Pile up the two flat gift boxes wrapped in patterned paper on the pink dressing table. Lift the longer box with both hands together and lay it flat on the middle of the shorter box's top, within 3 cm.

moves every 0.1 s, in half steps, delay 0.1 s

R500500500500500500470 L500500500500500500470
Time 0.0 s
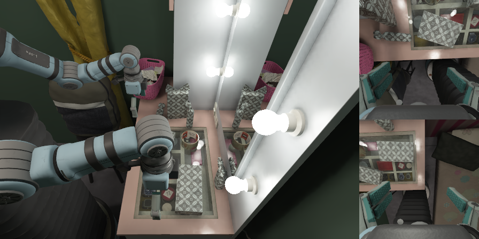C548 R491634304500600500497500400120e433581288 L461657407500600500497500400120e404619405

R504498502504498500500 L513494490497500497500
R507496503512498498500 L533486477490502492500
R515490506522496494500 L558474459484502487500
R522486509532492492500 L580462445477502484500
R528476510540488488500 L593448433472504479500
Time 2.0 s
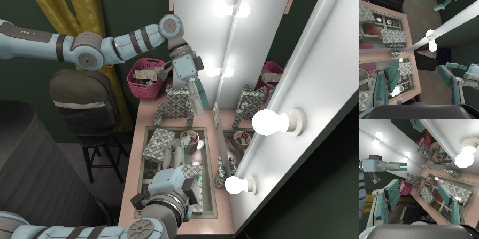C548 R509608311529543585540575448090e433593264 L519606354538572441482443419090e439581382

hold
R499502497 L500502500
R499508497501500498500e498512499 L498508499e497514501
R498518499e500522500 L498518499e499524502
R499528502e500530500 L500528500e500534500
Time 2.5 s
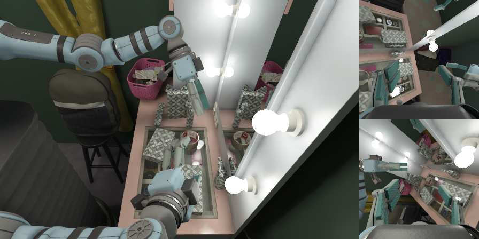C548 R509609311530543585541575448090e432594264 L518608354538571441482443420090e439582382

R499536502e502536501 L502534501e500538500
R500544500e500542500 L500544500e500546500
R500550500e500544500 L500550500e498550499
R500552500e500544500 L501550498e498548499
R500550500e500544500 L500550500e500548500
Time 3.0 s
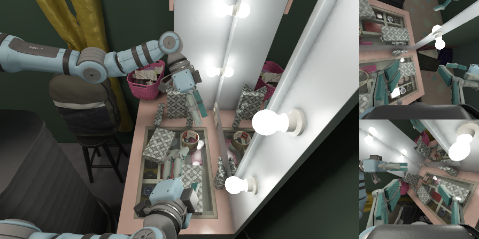C548 R509620311529543585541575448090e432604264 L519619354539571441482443420090e438592382

R500544500e500544500 L498544499e500548500
R500542500e500544500 L500542500e499546502
R498542499e500546500 L500544500e500546500
R498544499e500546500 L500544500e499546502
R500546500e500544500 L500544500e499548502
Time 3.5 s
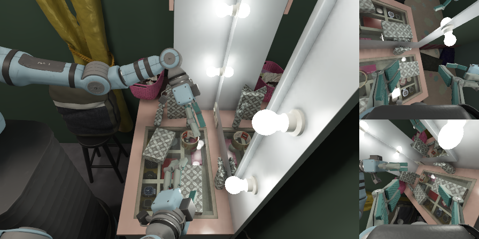C548 R509632311530543585541575448090e432616264 L519631354539571441482443420090e438604382

R500546500e500544500 L500546500e499548502
R500542500e500544500 L500544500e499546502
R500542500e500544500 L500542500e499546502
R498546499e500546500 L498544499e499548502
R498544499e500544500 L498544499e499548502
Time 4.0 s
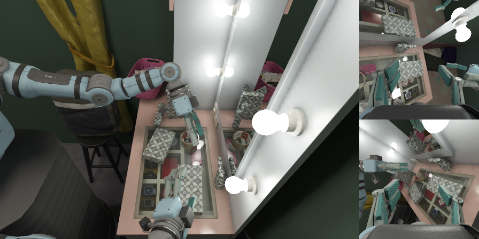C548 R509644311530543585541575448090e432627264 L519643354539571441482443420090e438616382

R500542500e500542500 L500544500e499546502
R500544500e500542500 L500544500e500544500
R500542500e500542500 L500542500e500544500
R500544500e500542500 L500542500e500546500
R500544500e500544500 L500542500e500546500
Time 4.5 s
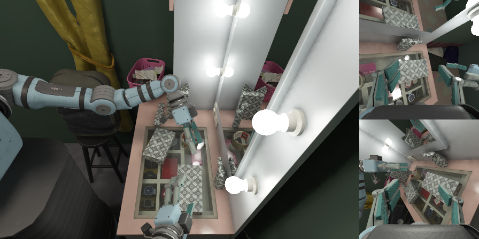C548 R509655311530543585541575448090e432639264 L519654354539571441482443420090e438627382

R498546499e500546500 L500546500e499548502
R498544499e500544500 L500544500e499546502
R500542500e500542500 L500544500e499546502
R500546500e500544500 L500544500e499548502
R500544500e500546500 L500544500e500548500
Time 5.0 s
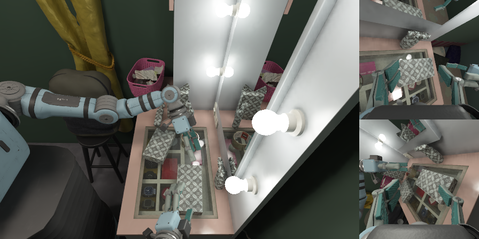C548 R509667311530543585541575448090e432650264 L519666354539571441482443420090e438639382

R498542499e500546500 L500542500e500546500
R498536499e502544501 L500538500e500544500
R500526500e502534501 L500526500e502534501
R500518500e502520501 L500516500
L500506500
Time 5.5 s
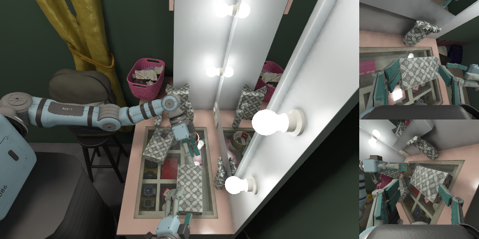C548 R509676311530543585541575448090e432661264 L519675354538571441482443420090e439650382

hold
hold
hold
R499522502 L500520500
R500540506 L499540497499500497500
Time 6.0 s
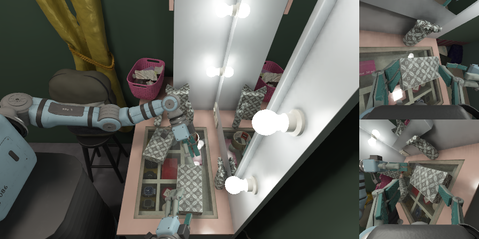C548 R509677311530543585541575448090e432662264 L519675354538571441482443420090e439650382

R501550513 L500550489
R501546518 L501544483
R500530520497500501500 L499530482
R499512517 L498512484
R500500511
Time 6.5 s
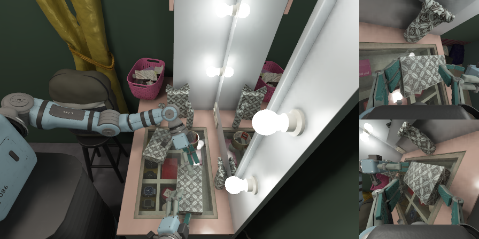C548 R509687315529543585541575448090e432664266 L519685351539571441481443420090e437656381

L499500493
hold
hold
R498484504 L499482497
R498464504 L497462497
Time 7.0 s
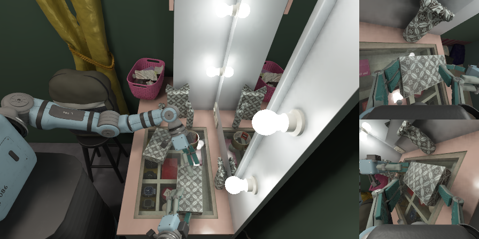C548 R509687315529545585540574447090e432664267 L519685351539571442482444419091e437657380

R498438506 L496440498
R494426510504496500500 L493428506498498499500
R480438533509490499500 L474440530497496501500
R463460558513486499500 L456462558497492501500
R452482573515482500500 L445486574497492501500
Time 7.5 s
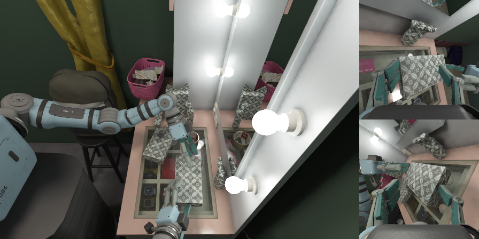C548 R507673319526542587542576450090e433661268 L515671355541571443484444419091e438654382

R450490577516480498500 L440496581497492501500
R450496579518478499500 L437500582497492501500
R450496579517480501500 L438502580499492502500
R450498577517480501500 L438502580499492502500
R450496577517480501500 L438500580499490502500
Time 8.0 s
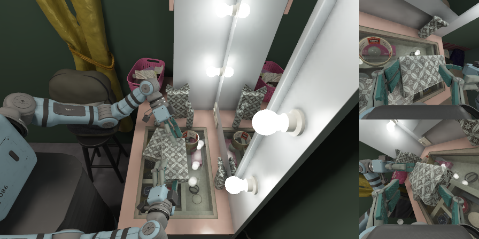C548 R495671338512531594548581468090e430667277 L500670376546571447491444418091e428666399

R450498579516480503500 L435500581497490501500
R453498576514480502500 L439502578497492501500
R456506573514482502500 L443508574499492502500
R461516562513484501500 L449516563499494502500
R474526541508490501500 L466526540499496502500
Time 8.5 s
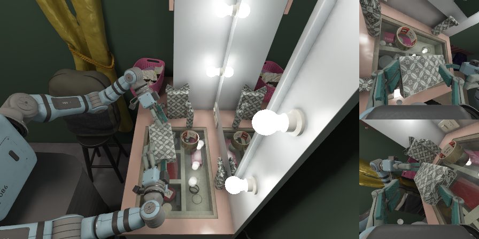C548 R483672357496518598551585487090e427667287 L485671396551571451499444417091e410668421

R487532521504494500500 L481534518
R495522507 L495524502
R497510501
hold
hold
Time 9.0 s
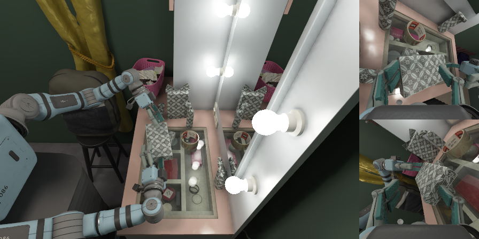C548 R481678361492516598552585490090e427666289 L482677401551571452500444417091e401668428

R499500497 L499498502
R502498490 L500498506
R504494476 L496494520
R510482461499500497500 L492486536
R527460457486502481500 L480466548502502501500
R545440460476504464500 L469446552504504502500
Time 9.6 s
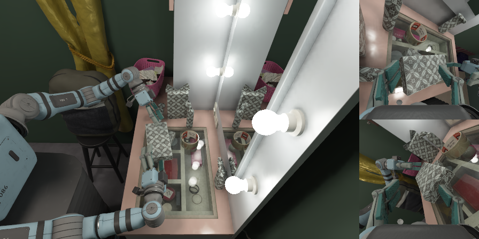C548 R482676356492516598552585490090e427666287 L481676405551571451500443418090e400665430

R545438471474504463500 L467446547504506502500
R534450482481504473500 L473460532504504502500
R519472491491504485500 L486480518
hold
hold
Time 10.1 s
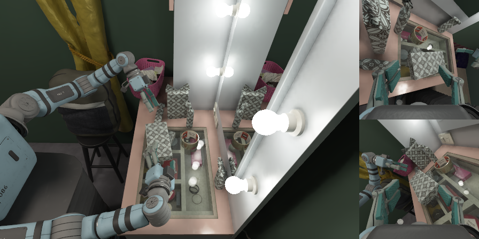C548 R490664350501533594570567476090e432657284 L475665415549573451498445416090e397656436

hold
hold
hold
hold
hold
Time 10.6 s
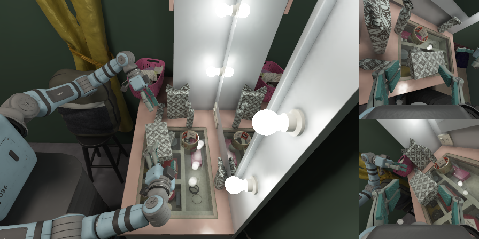C548 R490664350501533594570567476090e432658284 L475665415548573451498446416090e397656436

hold
hold
hold
hold
hold
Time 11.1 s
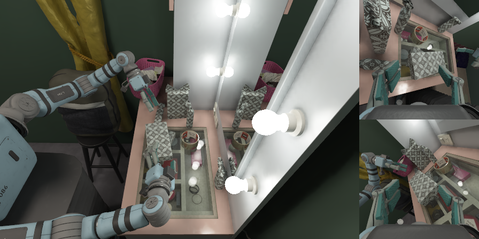C548 R490664350501533594570567476090e432658284 L475665415548573451498446416090e397656436

done
